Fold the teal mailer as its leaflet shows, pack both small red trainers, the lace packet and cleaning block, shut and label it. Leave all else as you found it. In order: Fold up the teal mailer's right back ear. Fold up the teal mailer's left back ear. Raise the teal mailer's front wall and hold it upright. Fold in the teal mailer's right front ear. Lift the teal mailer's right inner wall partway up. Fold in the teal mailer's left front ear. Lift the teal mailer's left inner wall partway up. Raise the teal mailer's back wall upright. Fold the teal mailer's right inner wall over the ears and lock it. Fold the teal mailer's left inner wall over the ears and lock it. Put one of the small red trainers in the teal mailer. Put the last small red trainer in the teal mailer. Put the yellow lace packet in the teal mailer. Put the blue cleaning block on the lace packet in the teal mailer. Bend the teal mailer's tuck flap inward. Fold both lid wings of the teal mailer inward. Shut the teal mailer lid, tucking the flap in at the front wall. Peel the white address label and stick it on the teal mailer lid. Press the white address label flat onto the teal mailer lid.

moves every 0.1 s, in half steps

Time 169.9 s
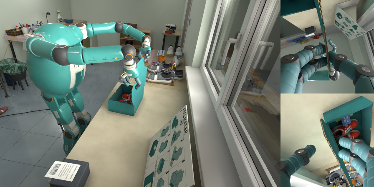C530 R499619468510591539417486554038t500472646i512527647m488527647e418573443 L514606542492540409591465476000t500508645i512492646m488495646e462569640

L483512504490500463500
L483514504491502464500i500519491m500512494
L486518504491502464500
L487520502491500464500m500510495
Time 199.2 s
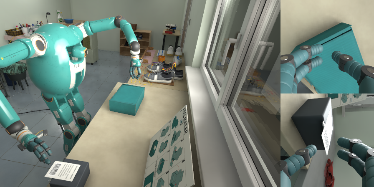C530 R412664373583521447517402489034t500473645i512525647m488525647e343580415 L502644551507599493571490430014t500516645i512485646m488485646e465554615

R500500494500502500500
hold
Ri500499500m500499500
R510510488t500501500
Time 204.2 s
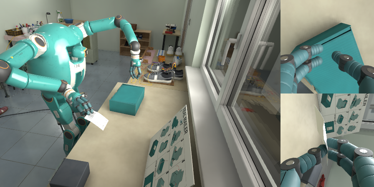C530 R445644430576533444532406488000t500493645i512506646m488506646e359584414 L502644551507599493571490430014t500516645i512485646m488485646e465554615

R507498516
R510498522e509522502
R515500531500496503500e492552506
R512498523500498503500e461580509
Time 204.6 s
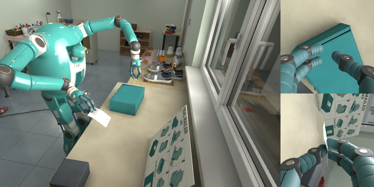C530 R447643436576534445533406488000t500493645i512506646m488506646e360590415 L502644551507599493571490431014t500516645i512485646m488485646e465554615

R502498510499502502500e450586513
R502494507e463570516
R507492514e481556516 L500498500
R516492534499500502500e502574525
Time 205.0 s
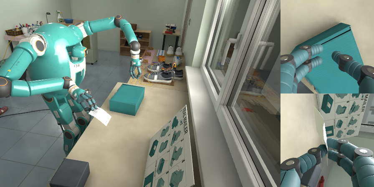C530 R448643438575534444534407488000t500493645i512506646m488506646e353605418 L502644551507599493571490430014t500516645i512485646m488485646e465554615

R528492566499502504500e536604544
R538486588499502504500e571608558
R542484596498502506500e584606574
R541486597499502507500e582606595
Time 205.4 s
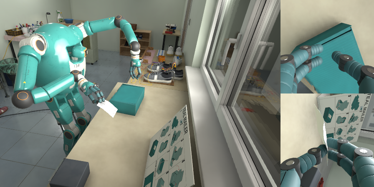C530 R456640457573538442538408488000t500493645i512506646m488506646e365627430 L502644551507599493571490430014t500516645i512485646m488485646e465554615

R541484597500502506500e576600612
R541488597499500507500e571586623
R540488595499502507500e566572632
R542486596499502507500e561554638
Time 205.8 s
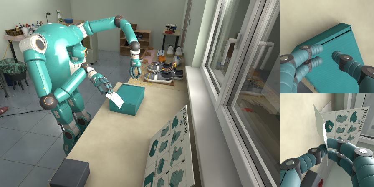C530 R463638475570541442542410488000t500493645i512506646m488506646e380646456 L502644551507599493571490430014t500516645i512485646m488485646e465554615

R541488597499502507500e551540641
R541488597500502506500e542528643
R541490597500502506500e533516643
R541492597499500507500e524502641
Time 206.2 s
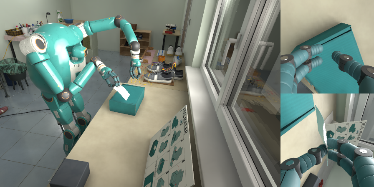C530 R473635498566545441548413487000t500493645i512506646m488506646e390652486 L502644551507599493571490430014t500516645i512485646m488485646e465554615

R542496599499500507500e518490636
R540506595500500506500e520480606
R539524590500500503500e523476569
R528524566e523480532
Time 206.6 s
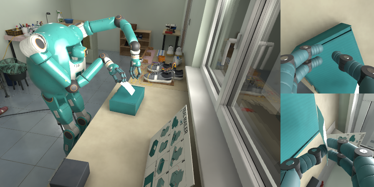C530 R481638518564548440551415488000t500493645i512506646m488506646e395649509 L502644551507599493571490430014t500516645i512485646m488485646e465554615

R513514532e513490509
R502506507
hold
R500498500502500501500
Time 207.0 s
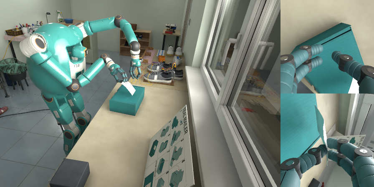C530 R482639521564548440551415487000t500493645i512506646m488506646e396647510 L502644551507599493571490430014t500516645i512485646m488485646e465554615

hold
hold
R511520499496498502500
R518536500490496505500
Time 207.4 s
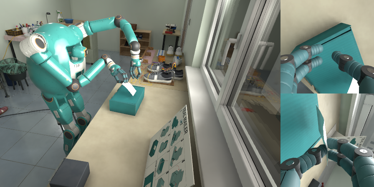C530 R484641521564548440553416489000t500493645i512506646m488506646e397647510 L502644551507599493571490430014t500516645i512485646m488485646e465554615

R513538500
R504530501
R500522500502500507500
R497516500504500511500 L499500492
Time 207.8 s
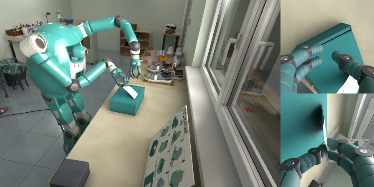C530 R484647521562549440556418491000t500493645i512506646m488506646e396648510 L502644551507599493571490431014t500516645i512485646m488485646e465554615

R489522504506500515500e505498497 L500506453
R480536504506500518500e500502494 L498512412
R480540502504500520500e496504499 L492518391
R485538503504500520500e498500499 L487520389
